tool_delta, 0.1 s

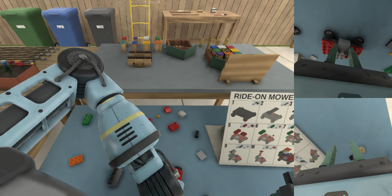R 345 436 47, 1 100 0, -37 0 -93, 41. L 49 498 125, 12 95 29, -93 0 37, 31. Base. Head 20 43. Camera 1298, 0 68 73, 100 0 0

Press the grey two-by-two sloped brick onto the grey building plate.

R500499500 L501502502500502500469 B500500500
